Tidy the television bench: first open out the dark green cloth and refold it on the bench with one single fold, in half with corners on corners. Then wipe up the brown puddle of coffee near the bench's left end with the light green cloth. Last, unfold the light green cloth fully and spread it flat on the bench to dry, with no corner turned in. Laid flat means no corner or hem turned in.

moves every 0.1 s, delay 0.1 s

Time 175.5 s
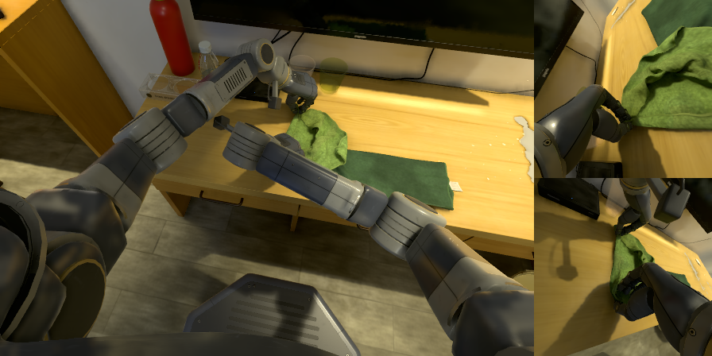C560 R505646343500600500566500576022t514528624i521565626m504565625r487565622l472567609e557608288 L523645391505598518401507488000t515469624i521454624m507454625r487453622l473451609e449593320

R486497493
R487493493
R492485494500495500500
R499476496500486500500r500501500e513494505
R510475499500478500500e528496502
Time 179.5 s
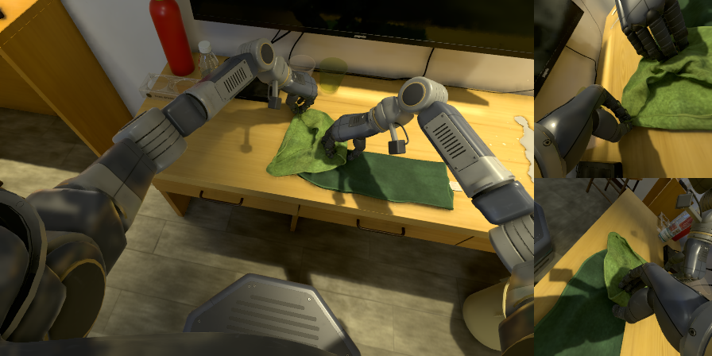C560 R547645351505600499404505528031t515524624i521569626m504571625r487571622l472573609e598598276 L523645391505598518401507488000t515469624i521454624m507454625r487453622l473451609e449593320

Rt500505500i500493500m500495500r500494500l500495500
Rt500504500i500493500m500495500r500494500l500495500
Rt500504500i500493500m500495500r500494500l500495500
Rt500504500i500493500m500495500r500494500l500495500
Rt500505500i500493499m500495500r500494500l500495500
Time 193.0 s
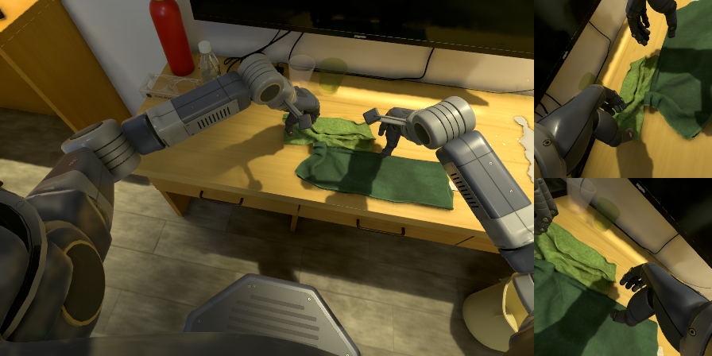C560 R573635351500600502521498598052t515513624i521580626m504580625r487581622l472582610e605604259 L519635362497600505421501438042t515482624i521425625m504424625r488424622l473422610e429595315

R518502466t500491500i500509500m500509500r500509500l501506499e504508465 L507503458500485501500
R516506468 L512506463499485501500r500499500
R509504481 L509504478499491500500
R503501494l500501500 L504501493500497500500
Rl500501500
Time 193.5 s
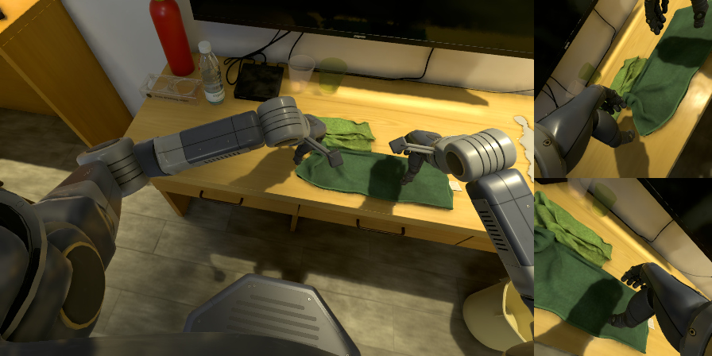C560 R580636337500600501520499598072t515503625i521590626m504591625r487591622l473590609e606609242 L522636346495600505437501422046t515484624i521423625m504422626r488422621l473420610e431601312

R499500500l499502499
R499501500 L499501499t500499500r500503500l500502500
R499510500 L501510499t500494499i500502500m500502499l500503500
R499519499 L503520499t500498500m500502500l500501500e501505496
R500520499 L503521499t500494500i500503500m500502500l500501500
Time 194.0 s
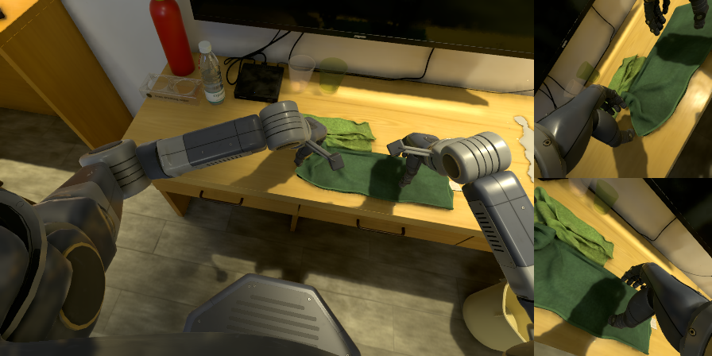C560 R580639337500600500520500598073t515503624i521591626m504591625r487591622l473589609e605610242 L523639345495600504437500422042t515481624i521424625m504424625r488424621l473422610e432602311

R500517500 L501517499t500501500i501500500m500499500
R500515500 L500515499t500502500i501500500m500501500
R500512499 L500513499500499500500i500499500
R502507498 L500507497500494500500i499500500m500501500
R505503497 L500504495500488500500
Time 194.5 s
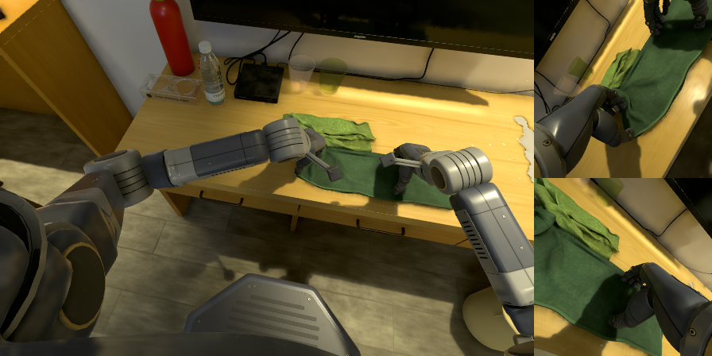C560 R580648337500600501520499598073t515503624i521591626m504591625r487591622l473589609e602613239 L524647345495600505439501421041t514481624i521425625m504425625r488425621l473422610e433605309

R508503497 L501504494500485500500
R509503497 L502503493499485500500
R508503496e504498496 L501503492499485501500t503502501e514504500
R508503496499501500500i499500500 L501504492500484501500t504502501e514503500
R508503496 L501503492500484500500t504503501i501501501e515504499
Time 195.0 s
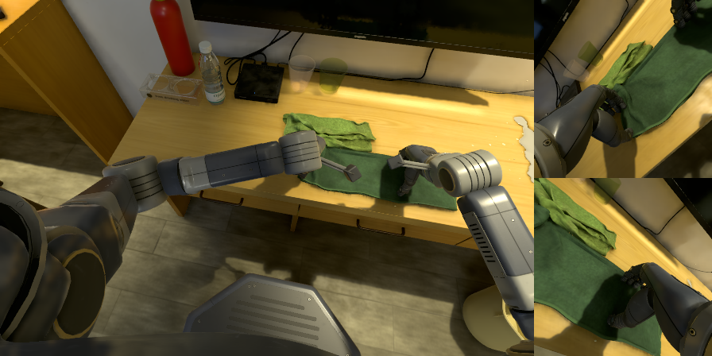C560 R584647336500600501520499598074t516503624i521591626m504591625r487591622l473589609e603613237 L525647343494600503462501407041t513480624i521424625m504425625r488425621l473422610e439608308

R508503496t498501500 L500504492499485500500
R508503496m500499501 L500504491499485500500
R508503496500501500500t497501500 L500504491499486501500t503504501i500502500
R506503497i500499500 L500504494499491501500
Ri500499499 Li500503499
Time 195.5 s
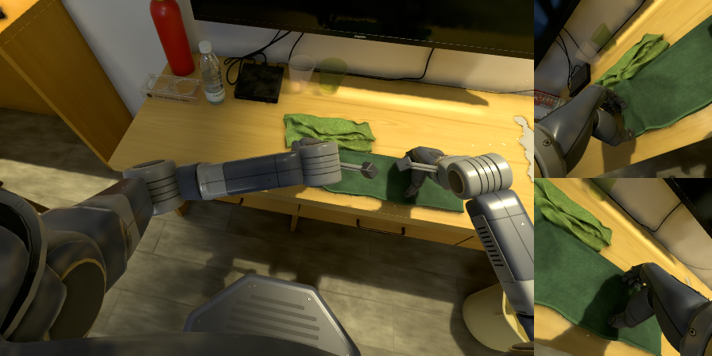C560 R587647335499600501521499598073t516503624i521591626m504591625r487591622l473589609e603612234 L525647339493600502488501401041t515480625i521424626m504425625r488425621l473422610e447610308

Lt503504500
hold
hold
Rm499499500 Li499501500
Rt497501500i500500501 Lt502504501
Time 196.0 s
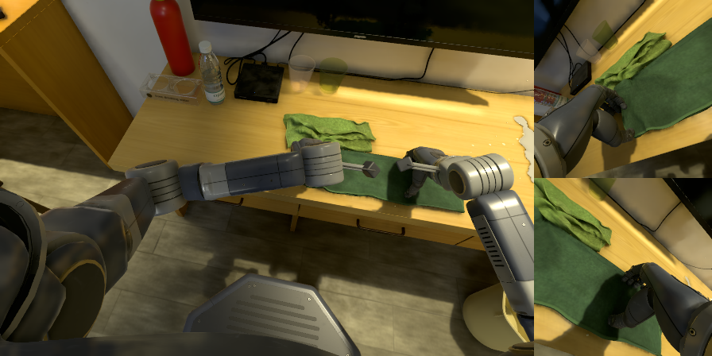C560 R587647335499600501521499598073t516503624i521590625m505591625r487591622l473589609e603612234 L525647339493600501489500401041t516481624i521426625m504425625r488425621l473422610e448610307

R500499499 L500500498i499500500
R499495499 L500496498
R499487500m499500500 L500488498t501503500
R500479500t501500500i500499500m500499500r500499500l500503499 L500480499t500501500
R499477502t502504500i500498500r500494500l500498500 L498477504t499498499i501500500e500490509
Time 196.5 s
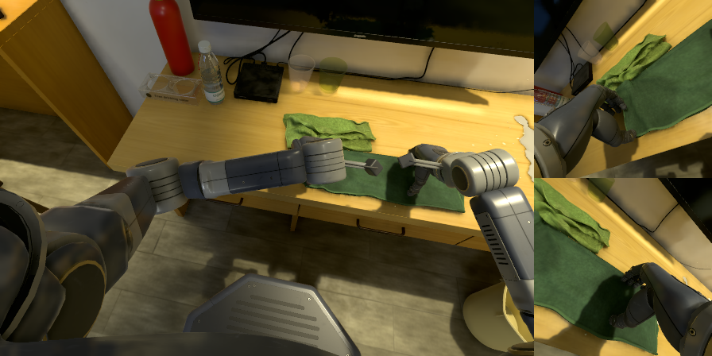C560 R587643334499600501521500598072t513504624i521590626m503590625r487591622l473589609e604611235 L525643339493600501489500401044t517485625i520426625m504425625r488425621l473422610e448609308

R497478506500499499500t502501500i500499500m501498500r500499500l500499500 L495478510500501499500t498496499i501501500m500502500r500502500
R492482516500497500500t501504500i500496500m500495500r500496500l499497500 L490481522500505499500t499494499i500502500m500501500r500503500l500502500
R487486525500495500500t501507500i500493500m500493500r500494500l499498499 L486486535501509499500t499499500i500501500m500501500r500501500l500500499
R483489531500494500500t500502500i500499500m500499500r500495500l499500499e506483537 L483489544501511498500t499499500r500502500l500504500
R481490534500494500500t500511500i500495500m500497500r500495500l499498499 L483491547500512497500t500492499i500504499m500503499r500503500l500504500
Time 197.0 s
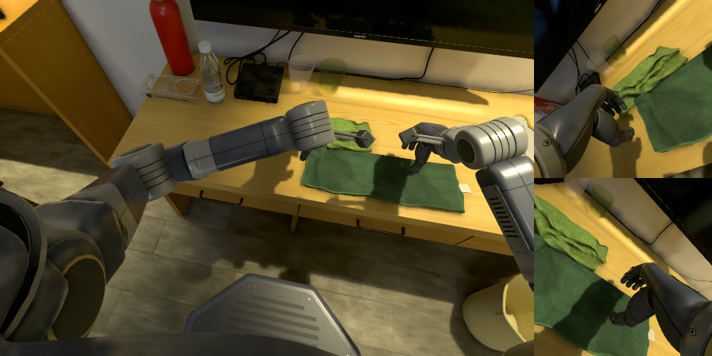C560 R583634343500600500516500599059t515510625i521584626m504584625r487584622l473583610e608606245 L520634351494600502480501402039t516480624i521427625m504426625r488427621l473423609e444604312

R481494536501494499500t500504500i500494500m500494500r500495500 L485495548500510498500t500499500i500501500m500501500r500501500l500502500e482488506
R482499538501494499500t500511500i500489500m500488500r500493500l500491500 L488499548501509499500t500498500r500502500l500503500e490487508
R484504540501494499500t500509500i500488500m500488500r500489500l500490500 L492504549501507499500t500490499i500505500m500503500l500502500e498487509
R485508540502495499500t500505499i500497499m500499499r500495500l500495499 L495508549501506499500t500500501i500500501m500501500e505488509
R490506526502497499500t500499500i500498500m500498500r500498500l500501499 L498506532t501490498i500506499m500503499
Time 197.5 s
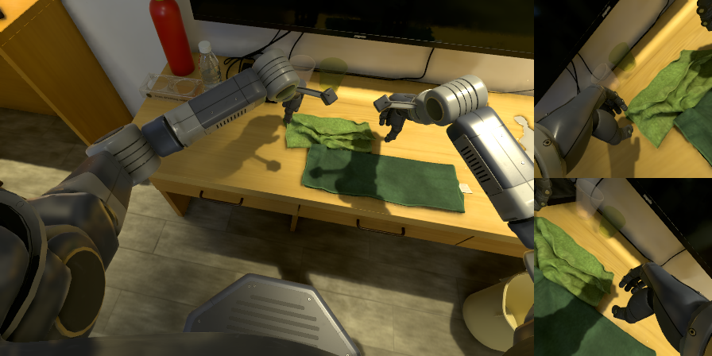C560 R574633364501600500504500600035t515522625i521572626m504572625r487573622l472574610e607598266 L514634378497600502463501407027t515472623i521431625m504429625r488430621l473428609e436598315

R496502509t500502500i500498500r500497500l500498500 L500502511t500504500i500499500m500502500
Rt501515497i500490499m500494499 Lt500503501i500499500
Rt500503500i500497500m500497500 Li500498501m500500501
Rt501509498i500495499m500496499 L500500499500500500500
Rt499495501i500502500m500500501
